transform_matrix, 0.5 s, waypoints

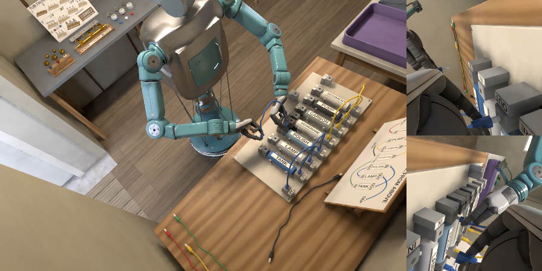R 564 -108 142, 87 16 -47, -18 98 1, 3, tips 15 35 124, 16 60 125, 7 45 62. L 601 36 95, 81 -14 -57, 17 99 -2, 3, tips 15 -35 124, 16 -60 125, 7 -45 62. Base. Camera 877 -517 1147, -46 21 -87, 69 70 -20
right matrix: -0.468 -0.176 0.866 0.564 -0.075 0.984 0.160 -0.108 -0.881 0.010 -0.473 0.142; gripper: 0.003; thumb: 0.015 0.035 0.124; index: 0.016 0.060 0.125; middle: 0.007 0.045 0.062
left matrix: -0.568 0.166 0.806 0.601 0.083 0.986 -0.144 0.036 -0.819 -0.015 -0.574 0.095; gripper: 0.003; thumb: 0.015 -0.035 0.124; index: 0.016 -0.060 0.125; middle: 0.007 -0.045 0.062
base: 0.000 0.000 0.000

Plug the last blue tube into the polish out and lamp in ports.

right gripper: 0.000; thumb: 0.016 0.051 0.118; index: 0.018 0.044 0.119; middle: 0.006 0.045 0.062
left matrix: -0.569 0.166 0.806 0.600 0.083 0.986 -0.144 0.038 -0.818 -0.015 -0.574 0.084; gripper: 0.000; thumb: 0.017 -0.051 0.119; index: 0.019 -0.045 0.120; middle: 0.006 -0.045 0.063
